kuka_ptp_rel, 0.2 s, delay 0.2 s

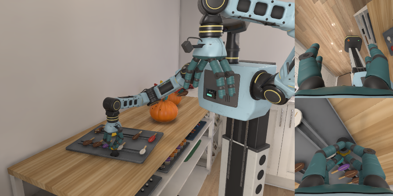R joints 35 46 -34 89 55 -97 18, 496 -333 60, 0 0 -100, 100 6 0, 0, tips 20 -4 127, 19 9 129, -19 11 129, -19 -13 130. L joints 151 40 -127 86 -48 102 -54, 449 239 457, 0 0 -100, 0 -100 0, 112, tips 19 66 131, 19 -66 131, -19 -66 131, -19 66 131. Torso joints 761. Base. Camera 907 668 587, -51 -82 -25, -85 53 -1

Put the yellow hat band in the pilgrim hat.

R: PTP_REL {A1 -0.44, A2 -0.16, A3 -0.20, A4 -0.49, A5 -0.32, A6 0.80, A7 -0.22}
